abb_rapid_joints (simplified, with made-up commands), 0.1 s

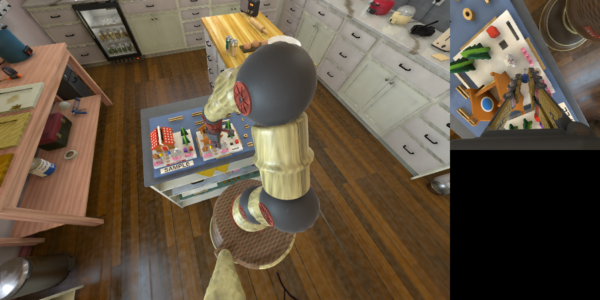R joints 12 -10 37 118 -9 31 -44, 414 -103 105, 6 -10 -99, -63 77 -11, 15. Torso joints 221. Base. Camera 27 150 836, 39 -31 -87, -62 -79 0
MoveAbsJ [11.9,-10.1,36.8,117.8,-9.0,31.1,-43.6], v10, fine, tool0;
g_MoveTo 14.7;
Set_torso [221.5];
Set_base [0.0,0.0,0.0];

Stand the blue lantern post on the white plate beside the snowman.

MoveAbsJ [11.8,-9.9,37.2,117.8,-9.2,30.4,-43.4], v40, fine, tool0;
g_MoveTo 0.0;
Set_base [-0.1,0.0,0.0];
